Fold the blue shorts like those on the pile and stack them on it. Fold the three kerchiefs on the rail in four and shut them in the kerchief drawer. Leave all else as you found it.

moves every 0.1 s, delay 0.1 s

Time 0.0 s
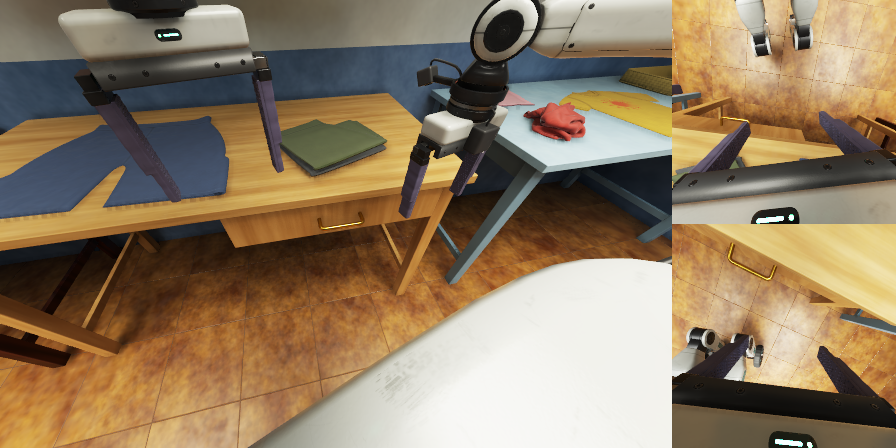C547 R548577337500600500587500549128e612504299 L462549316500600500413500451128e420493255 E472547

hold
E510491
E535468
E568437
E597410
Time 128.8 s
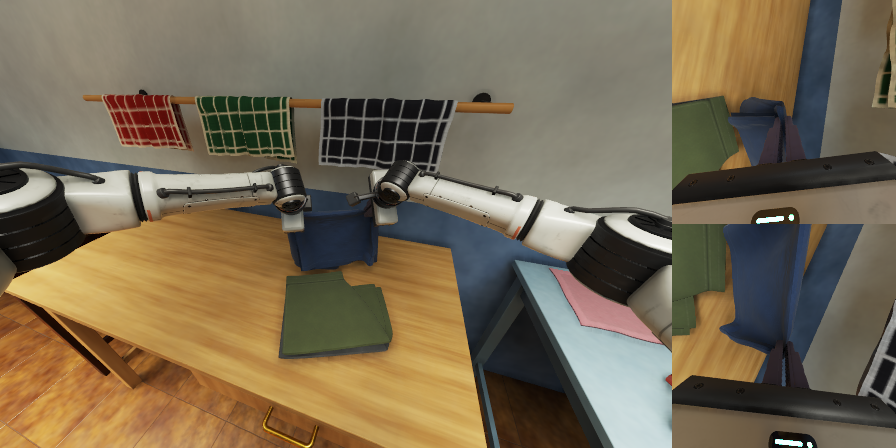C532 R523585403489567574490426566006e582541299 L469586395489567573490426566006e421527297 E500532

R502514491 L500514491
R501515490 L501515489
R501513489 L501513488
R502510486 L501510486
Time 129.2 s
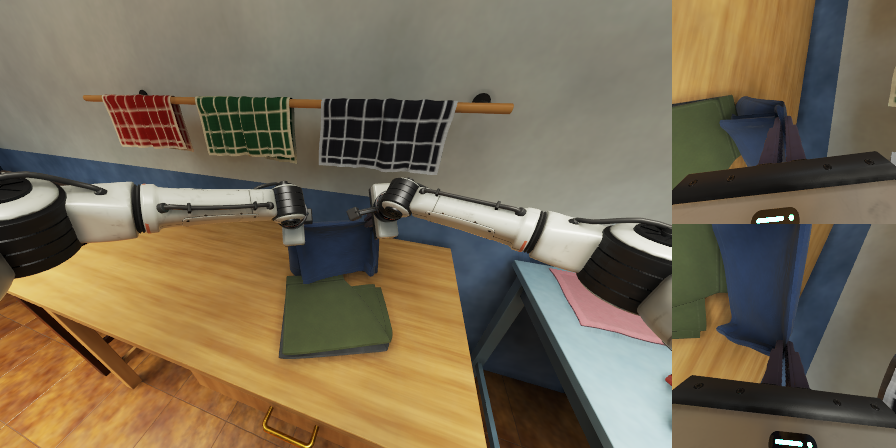C532 R523592399489567574490425566006e586544298 L470592391489567573490426566006e419530297 E500532

R502507484 L501507485
R502504483 L501504484
R501503483 L501503483
R501503483 L501502482
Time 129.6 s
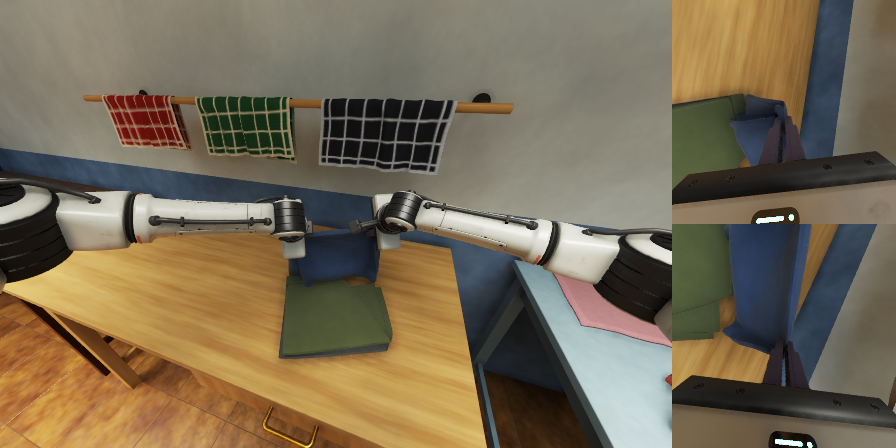C532 R524596393489567574490425566006e590545297 L470596384489567574490426566006e417530296 E500532

R501502483 L501502483e496496498
R501502482 L501502483e497495498
R501503483 L501502483
R501504483 L501503483
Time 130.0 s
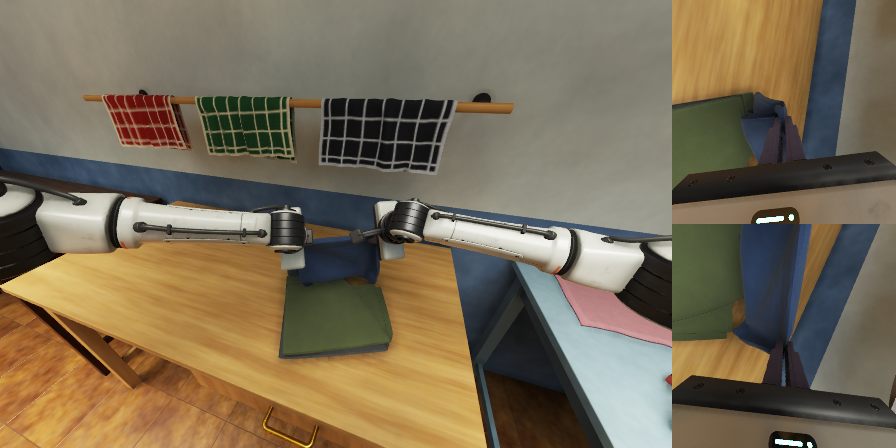C532 R524596385489567574490425566006e595546295 L471597377489567574490426566006e415529295 E500532

R501504483 L501504483
R502505484e509499495 L501506483
R501507484 L501507484501500500500
R501508485 L501508485
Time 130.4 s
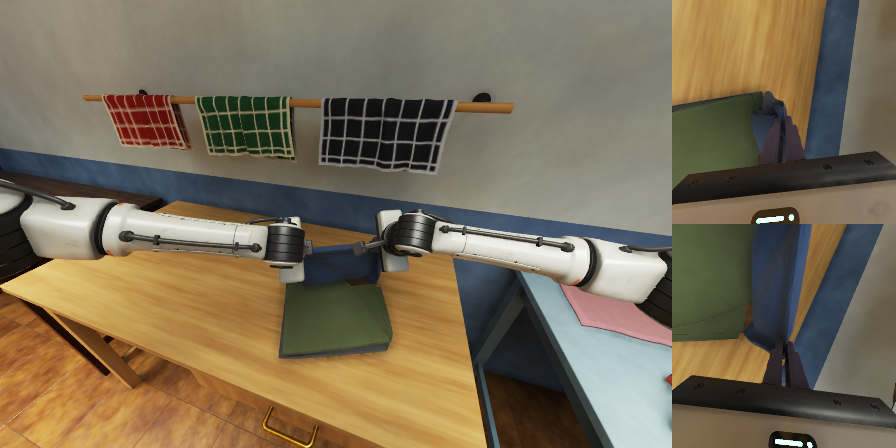C532 R525599377489567574490426566006e599547293 L472599369489567574489426566006e413529294 E500532

R501509485501500500500 L501509485
R501509486 L501509485
R501510485 L501510485
R500510486 L500510486501500501500
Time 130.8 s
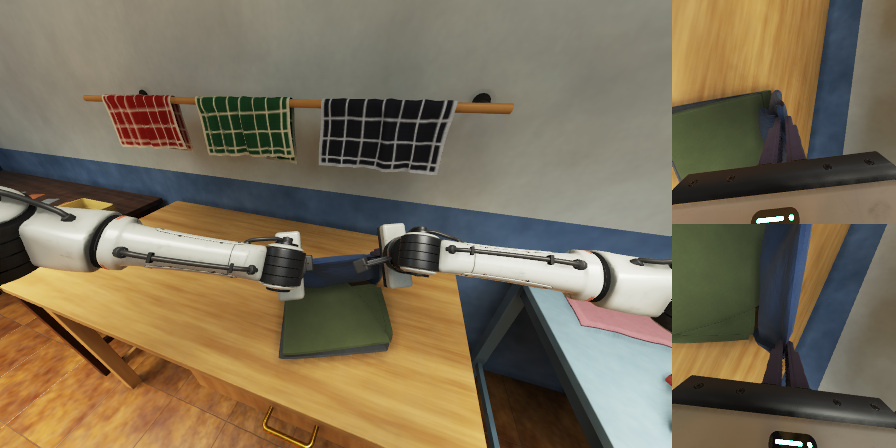C532 R526603371489566574490425565006e601549291 L472603363489566574489425565006e412531294 E500532

R500510486 L500510486
R501511486 L501510486
R501510487 L501510486e502502501
R501511487501500500500 L501511486
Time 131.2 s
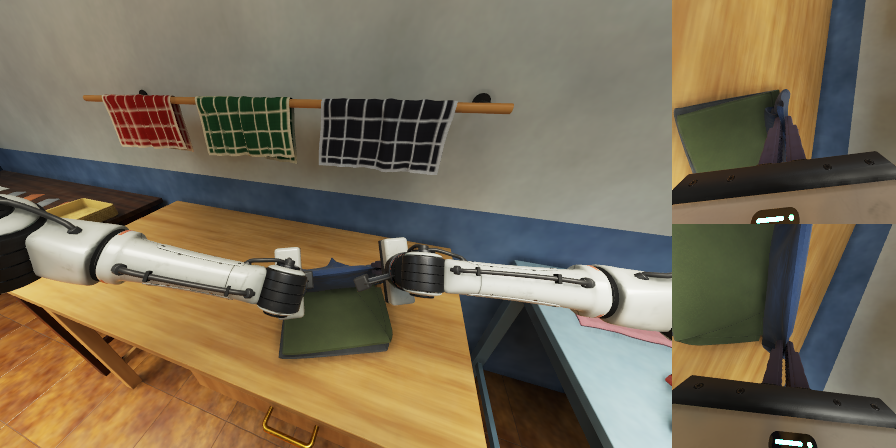C532 R526607365489566574490425565006e603552289 L473607357488565575490424565006e412534295 E500532

R500511486 L501511487501499500500
R500511487 L501512487
R501512487e501504498 L500512487
R501512487 L500512487
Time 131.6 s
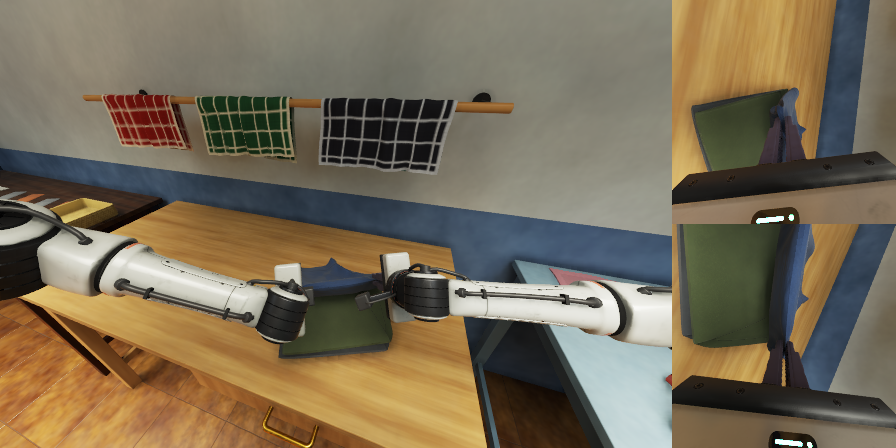C532 R526612359489565575490424565006e605555288 L473612351488565575489424564006e413536295 E500532

R500512488501500500500 L500512487
R500512488 L500512488501500500500
R500512488 L500512488
R501513488 L500512488
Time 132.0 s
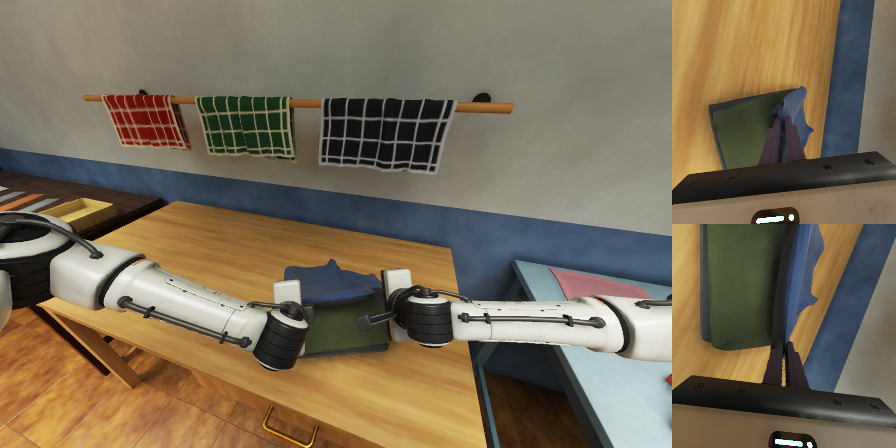C532 R526617353489565575490424564006e605558287 L473618345488565575489424564006e414540296 E500532

R500513487 L501513487
R500512488 L501513488
R500513489 L500513488
R501514488 L500513488e505508501
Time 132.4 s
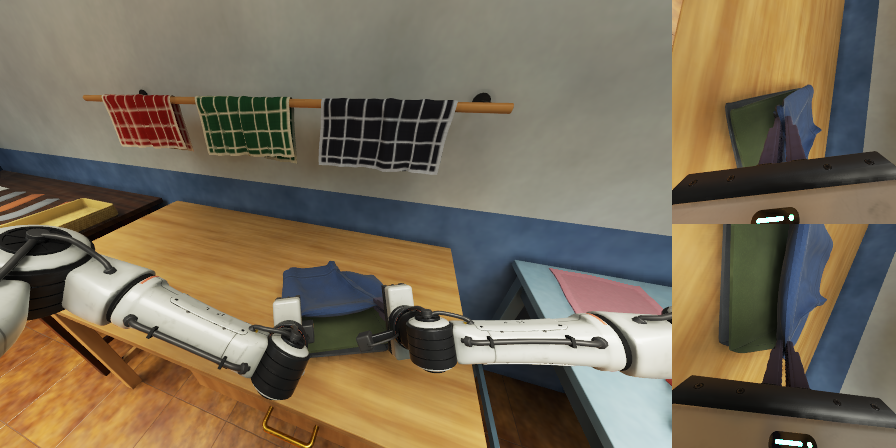C532 R527623348489565576490424564006e606561285 L474623340488564576489423563006e416545296 E500532

R500514488 L501513489e506508501
R500513489501500501500 L500513489e505508501
R500513490 L500513489
R501511491 L500511491
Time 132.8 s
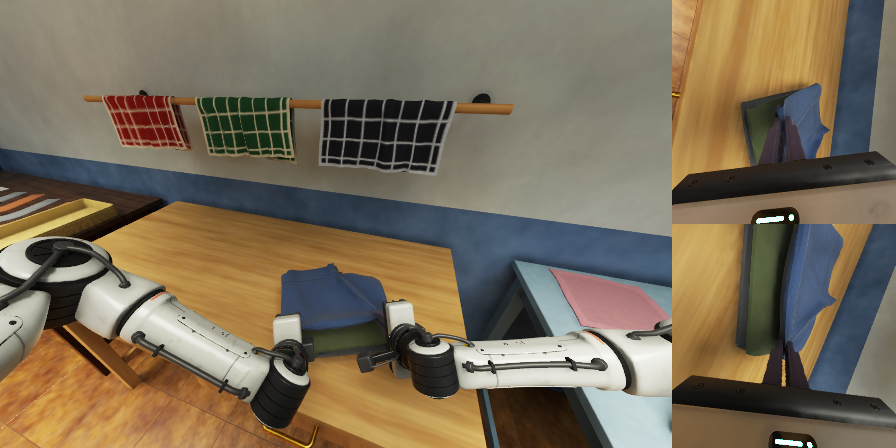C532 R527629343489564576490423563006e606566283 L474629335488564576489423563006e418549297 E500532

R500507494 L500507493
R500504497 L500504496
R500501499
hold
